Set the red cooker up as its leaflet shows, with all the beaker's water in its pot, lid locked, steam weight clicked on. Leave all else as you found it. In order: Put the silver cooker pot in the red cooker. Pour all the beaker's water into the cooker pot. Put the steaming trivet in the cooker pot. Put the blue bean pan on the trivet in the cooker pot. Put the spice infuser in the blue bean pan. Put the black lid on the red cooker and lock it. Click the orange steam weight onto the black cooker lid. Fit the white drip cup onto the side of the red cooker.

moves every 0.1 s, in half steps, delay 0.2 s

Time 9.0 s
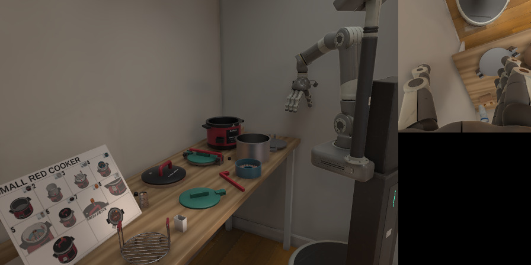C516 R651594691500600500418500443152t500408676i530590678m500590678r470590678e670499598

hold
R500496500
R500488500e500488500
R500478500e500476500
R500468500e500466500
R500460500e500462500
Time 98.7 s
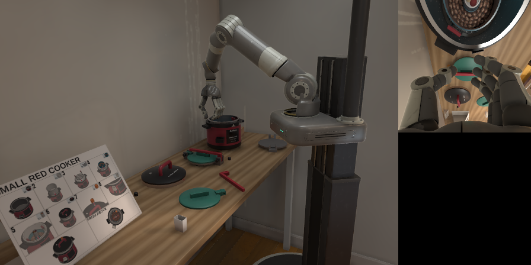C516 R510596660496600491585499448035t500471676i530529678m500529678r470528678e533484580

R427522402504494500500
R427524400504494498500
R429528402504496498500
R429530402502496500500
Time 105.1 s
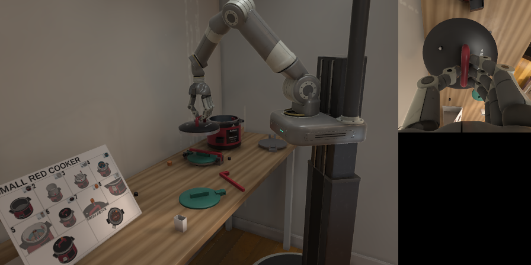C516 R500585626500600500589500455012t500482675i530517678m500517678r470516678e540469549

R588472577502504500500
R588474575
R588478575500504498500
R590482575
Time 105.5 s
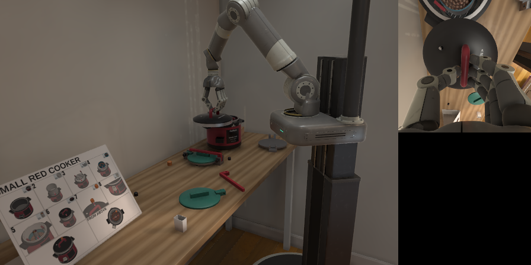C516 R519579644500600500588500452012t500482675i530517678m500517678r470516678e545466559

R592484573502502500500
R594488569502504500500
R593492563
R587496553500502500500
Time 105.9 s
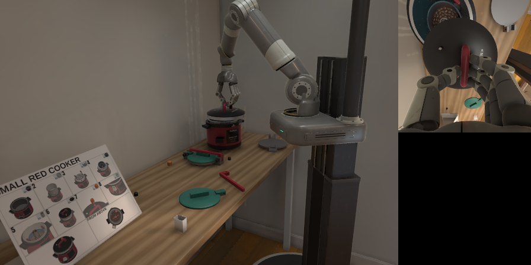C516 R539576661500600500587500451012t500482675i530517678m500517678r470516678e548467571

R568498536
R547502520502502500500
R522500507
R508498500
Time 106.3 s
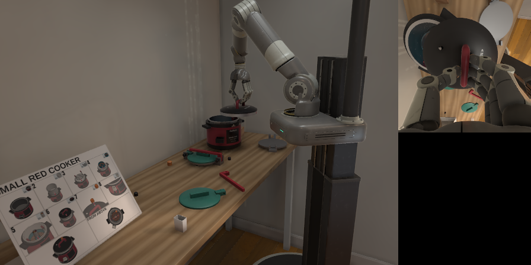C516 R558576673500600499586499449012t500482675i530517678m500517678r470516678e552469582

hold
hold
hold
hold
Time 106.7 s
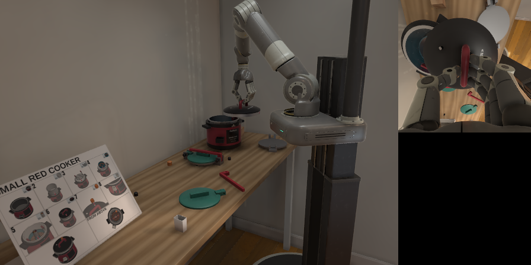C516 R561576674500600500586500448012t500482675i530517678m500517678r470516678e552469583

hold
R500498498t500527487i500485493r500484494
hold
hold
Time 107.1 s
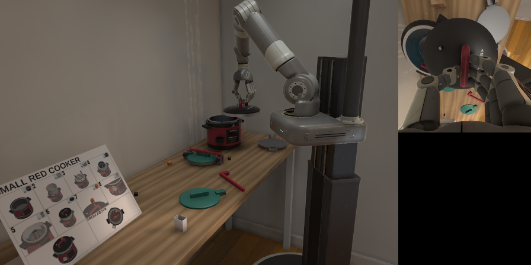C516 R561576674501600500586500448012t500482675i530517678m500517678r470516678e552469583

hold
R479498513
R453502528
R430506542
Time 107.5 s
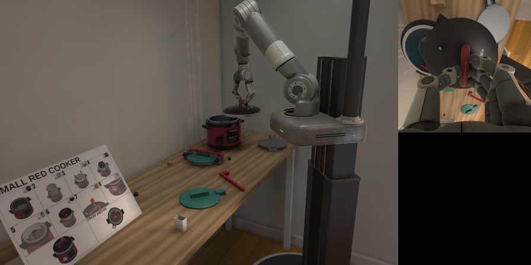C516 R561577674501600500586500448012t500482675i530517677m500517678r470516678e552469583

R418508548502500500500
R416508548
R424510544
R450522531
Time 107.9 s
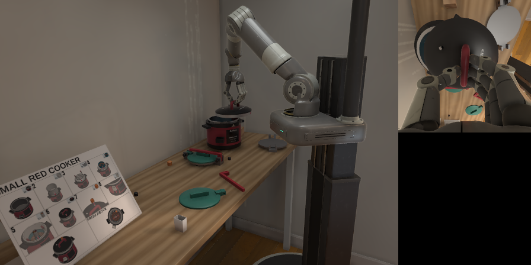C516 R547578682501600500586499449012t500481675i530516677m500516677r470516678e546477589

R479534515
R496530504
R500520498
R500518498
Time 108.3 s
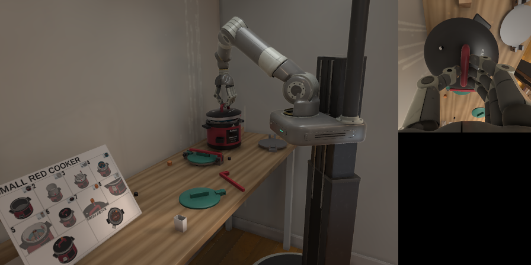C516 R535583689501600500586499449012t500481675i530516677m500516677r470516678e541486595

R502516500
R502518500
R500520498
R500522498
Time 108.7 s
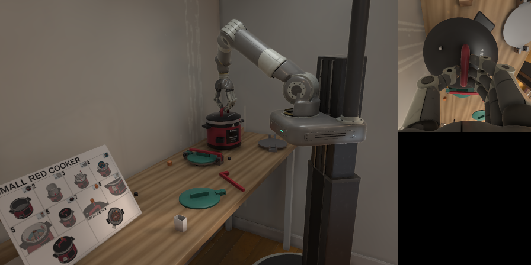C516 R535590689501600500586500449012t500481675i530517677m500517678r470516678e540488596

Rt500528486i500486495
hold
hold
hold
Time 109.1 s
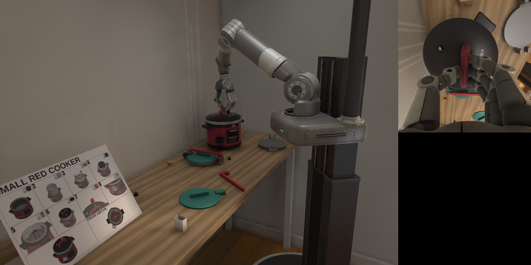C516 R535590689500600501586501449011t500482675i530517677m500516677r470516678e539488596

hold
R500520498500514500500
R498520496500530500500
R498520494498536498500e486516499
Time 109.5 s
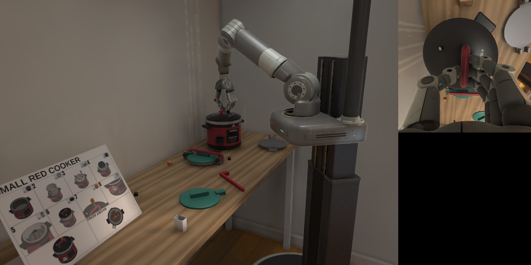C516 R535590689500600501586501449011t500482675i530517677m500516677r470516678e540488596

R496520496498536498500e486516499
R496520496500536500500e484516499
R496520494500538500500e482518497
R496520494498540498500e480520497
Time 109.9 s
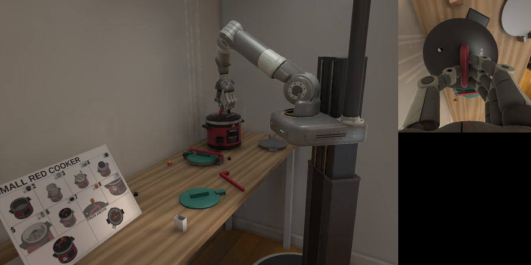C516 R535590689500600501572501430011t500482675i530515677m500517677r470518678e538489595

R494520494498540498500
R494520494500540498500
R494520494500540500500
R494520496500542500500
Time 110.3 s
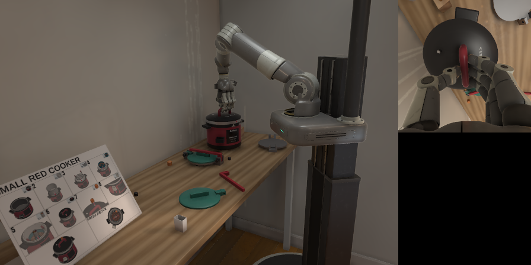C516 R534590689500600501552500414011t500482675i530513676m500517677r470520678e535492594

R494520498500540498500
R496520498500528498500
hold
hold
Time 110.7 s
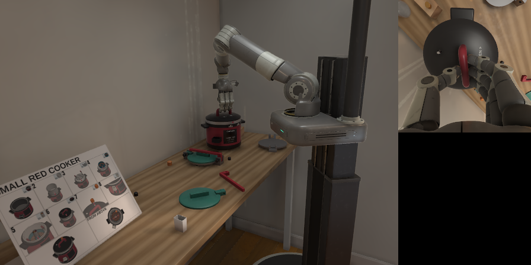C516 R533590688500600501529501404012t500482675i530513676m500517677r470521679e532494593

R502510498500500498500
R502502498500494498500
R502494498500496498500
R502488498500502498500
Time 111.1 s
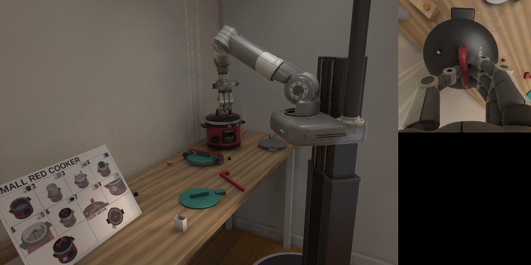C516 R533590688500600501528501404012t500482675i530513676m500517677r470520679e532494593

R502486498
hold
hold
R502496500t500515494i500493497m500492497r500491497
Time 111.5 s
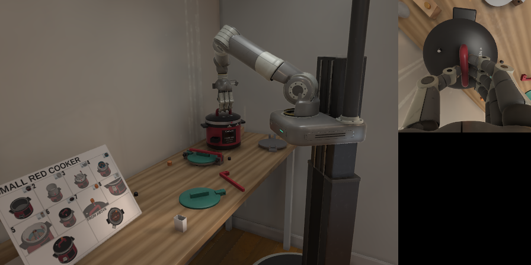C516 R533590688500600500531500405012t500482675i530514677m500517678r470519679e532493592

R502500500t500500499i500499500m500499500r500501500
Rt500498500i500501500m500501500r500502500
Rt500497500i500503500m500503500r500503500
R502500500t500497500i500504500m500504500r500503500
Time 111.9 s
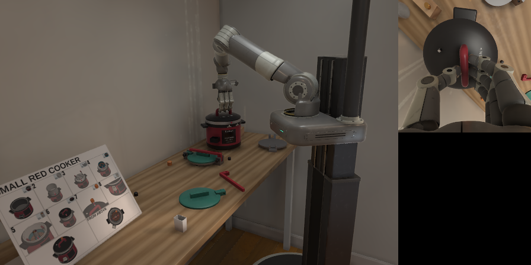C516 R533590688500600501530500405013t500481675i530515677m500517678r470519679e532494592

R502496498t500494500i500508500m500507500r500506500
R500488498m500505500r500504499
R498480498i500506500r500502499
R500486498
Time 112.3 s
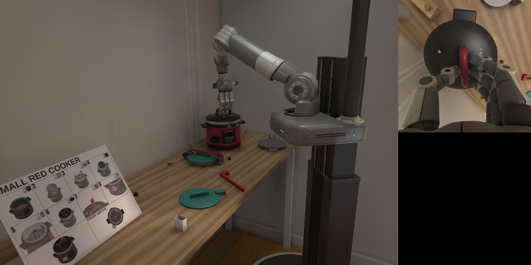C516 R533589688501600501529501404022t500477676i530519678m500522678r470524679e532493592

R500496500t500498500m500501500
R500500500t500499500
hold
Rt500499500i500501501r500501500
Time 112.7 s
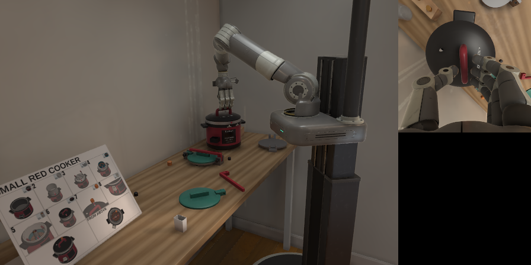C516 R533586688501600501529501404029t500473676i530525678m500525678r470526678e533492592

Rt500490504i500515504m500509503r500514503
Rt500469507i500542505m500530506r500539506
Rt500449504i500574493m500546503r500571495
Rt500445497i500580478m500554497r500574483
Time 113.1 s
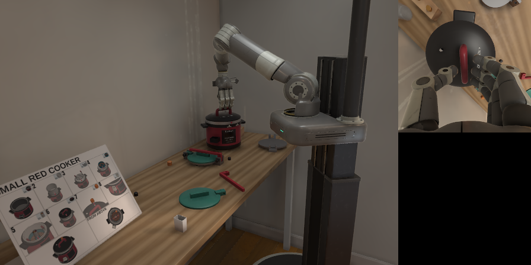C516 R533586688501600501529501404033t500471676i530528679m500527679r470528679e533492592

Rt500460494i500559475m500539494
hold
Rt500490496i500511491r500516489
Rr500512490
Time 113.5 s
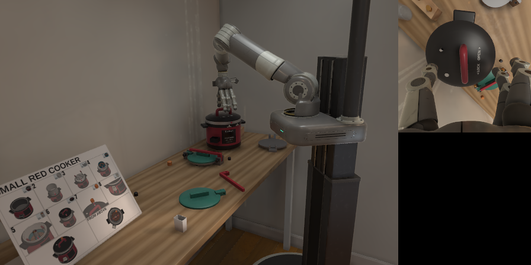C516 R533586688501600501529501404143t500417680i530614666m500583681r470607670e533492592

R500496500t500502499m500497500r500509492
R498476496t500508499m500492500
R493456486t500507503i500502498m500487504r500502498
R477454451t500501499i500504497m500499499r500505495
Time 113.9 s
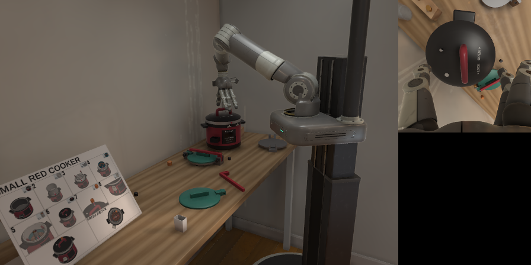C516 R533586688501600501529501404152t500409676i530621660m500590678r470622660e533492592

R462464418t500502499m500498499
R451470404t500501498m500501498
R455474408498500498500t500502499m500498499
R468480430t500505501i500499500m500492502r500505496
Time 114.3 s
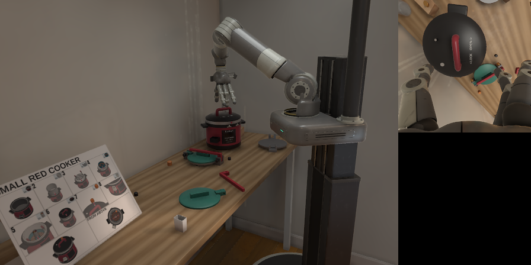C516 R529577678500600501529501404143t500415677i530623659m500582679r470619662e532485581

R478488453t500517504i500494505m500473504r500502499
R487494475t500503501i500501500m500496501r500505496
R495498490t500509501i500497503m500487501r500500499
Rt500493497i500503497m500515496r500503497
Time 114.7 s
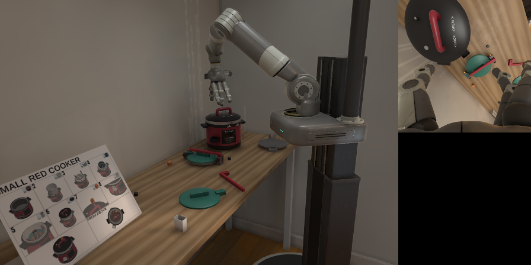C516 R521573662501600501529501404128t500421677i530622659m500572680r470621660e532479566

Rm500512497
Rt500493498
hold
hold
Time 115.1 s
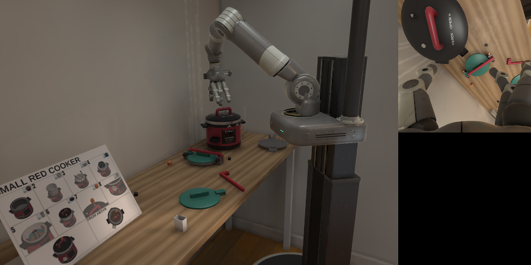C516 R520572661501600500529500404123t500423677i530622659m500570680r470623659e532479566

hold
hold
Rt500499500i500499502m500501500r500499501
Rt500497500i500491508m500504500r500491507
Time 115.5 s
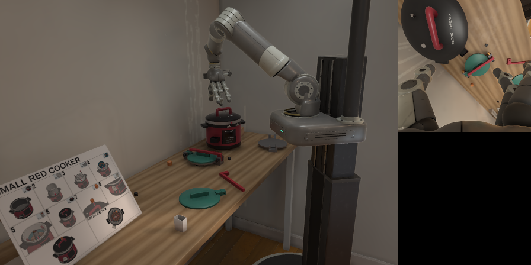C516 R520572661501600500529500404137t500419676i530624657m500579678r470624657e532479566

Rt500493501i500479516m500508501r500479515
Rt500491500i500470518r500471518
Rt500492500i500475514m500507500r500475514
Ri500484508
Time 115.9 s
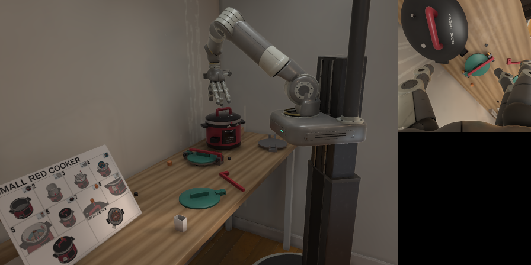C516 R520572661501600500529500404142t500416676i530620661m500581678r470619661e532479566

hold
Ri500497501
hold
R505502512500498500500t500505500i500495500m500495500r500494501
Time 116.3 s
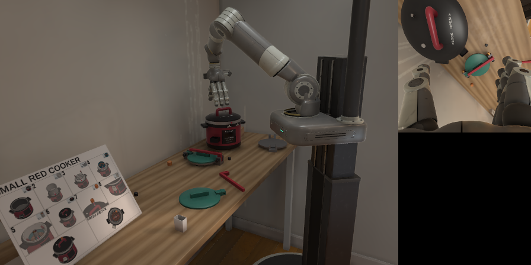C516 R520572661501600500529500404152t500407676i530592678m500590678r470592677e532479566

R512510533500496500500r500494500
R523520559500496500500i500496500m500496500r500495500
R532528578500494502500t500503499i500496499m500496499r500496499
R537528588500492502500t500503500i500496500m500496500r500496500
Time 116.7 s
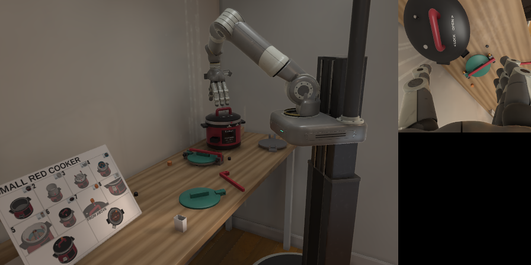C516 R522573664501600500531500405152t500411677i530586679m500586679r470586679e531480569

R537528590500492502500t500504500i500496500m500496500
R530536577500492502500t500502500i500499500m500500499r500499500
R521546555502494502500t500505502i500497501m500497501r500497501
R512554529t500501500i500499500m500499500r500499500
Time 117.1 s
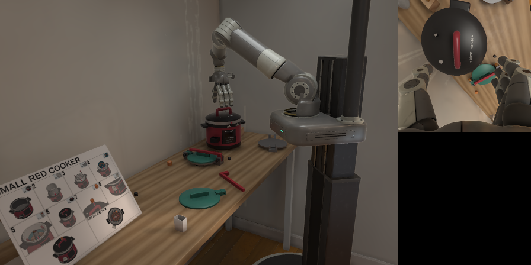C516 R529579683501600499536499407143t500415676i530582678m500582678r470582678e533488587

R505558510t500505501i500497501m500497501r500497501
R500552500t500500499i500501500m500501500r500501500
R500538498t500503500i500498500m500498500r500498500
R500528498t500498498i500501499m500501499r500501499
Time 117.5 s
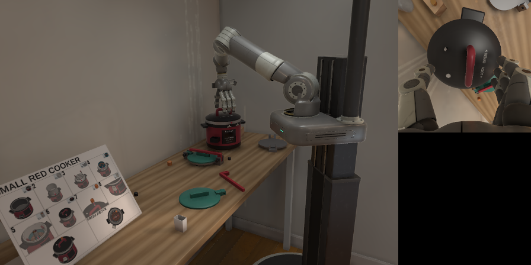C516 R532591691500600500538500408138t500418677i530580679m500580678r470580679e533496596

R500524500t500498499
R500530500
R500538500i500501500m500500501r500501500
R500542498500506500500t500498500i500501500m500499501
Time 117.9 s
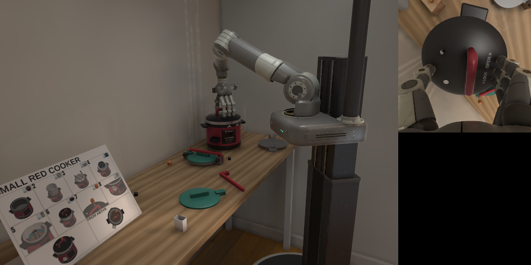C516 R532597691500600500538500408139t500418676i530580678m500581677r470580678e532498597

R500542498500520500500m500498502
R500542498500532500500
R500542498500536500500t500497500m500497502
R500542498500532500500r500500501
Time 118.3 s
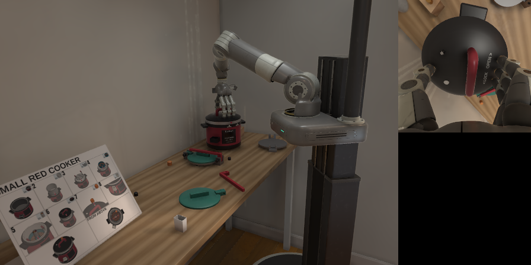C516 R532597691500600500534500406141t500418676i530581678m500583677r470581678e532499597

Ri500501501m500496502
R498542498
Rm500495502
Rt500496500
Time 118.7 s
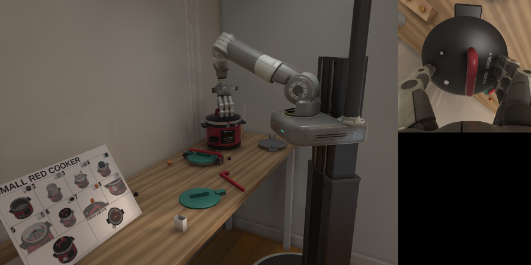C516 R532597691500600500519500402141t500418676i530580678m500583678r470581678e531501597

R498534498502508500500t500507500i500492500m500490500r500492500
R498518498502506500500t500508502i500498501m500497501r500497501
R498496498500504500500t500518503i500491502m500490502r500491502
R498472500t500533504i500484503m500483504r500483503
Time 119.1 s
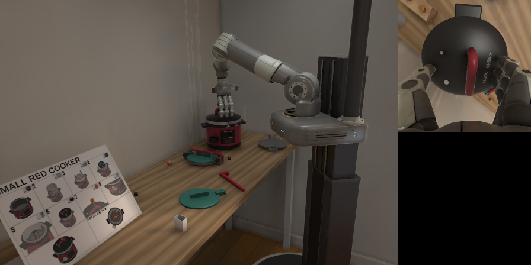C516 R532597691500600500519500402140t500418676i530580678m500582678r470580678e531501597

R498444494t500536503i500481503m500481504r500481503
R495420486t500527500i500486501m500486502r500486501
R484426465t500478496i500508497m500508497r500507497
R484460469t500477496i500508497m500507496r500509497
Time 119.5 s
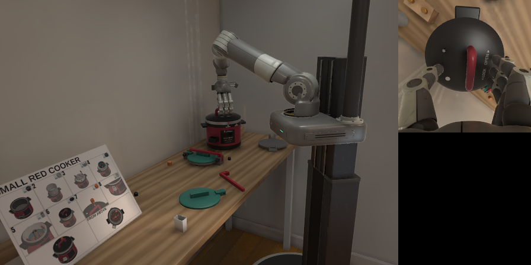C516 R532590691500600500518500402100t500443679i530566681m500567681r470565680e531497595

R491490486t500487498i500502498m500504498r500503498
R500502500500500500500t500493498i500502499m500501499r500502499
hold
R500500498t500495499r500503500
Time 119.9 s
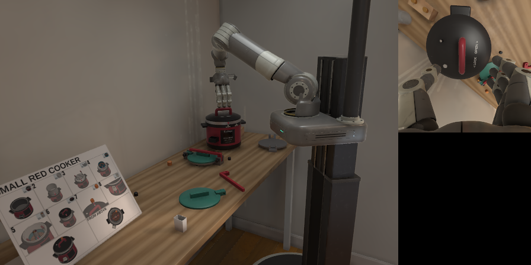C516 R529580685500600500518500402114t500431677i530568679m500569678r470568678e532491589

R500498498
Rt500497500i500506500m500502500r500506500
Rt500491501i500519497m500508501r500518498
Rt500487501i500536491m500515500r500536491
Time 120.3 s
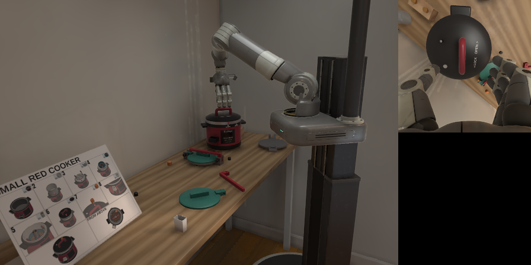C516 R530580685500600500518500402118t500429676i530570678m500569678r470570678e532491589

Rt500483500i500543483m500517500r500543483
R500502500t500489500i500535483m500513499r500534483
Ri500520487r500520487
Rt500496499i500509493r500510492
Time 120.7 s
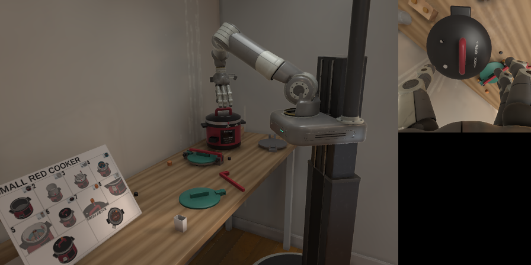C516 R530580686500600500518500402145t500416677i530603671m500584679r470603671e532491589

Rr500505496
Rt500500499i500502498m500498500
R493496486t500509499m500489500
R484490467t500506502i500500501m500492503r500499501
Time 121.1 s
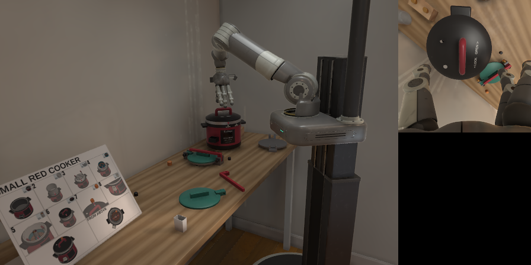C516 R530580686500600500518500402152t500409676i530623658m500591678r470624657e532491589

R473482443t500500499i500501500m500500499
R464476426t500502499m500497499
R460474418m500499499
R462476420m500496499
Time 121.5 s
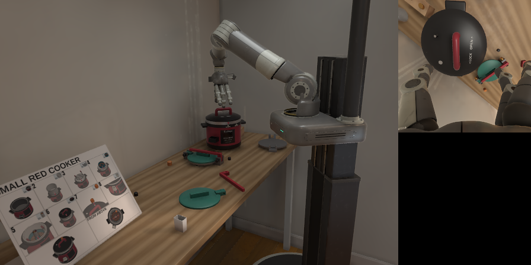C516 R526578679500600500518500402146t500414677i530625657m500584679r470625657e530488582

R471482435t500504501m500493501
R480486455t500515504i500498501m500474504r500495505
R487494477t500501500i500502498m500499500r500501500
R493498490i500504496m500506499
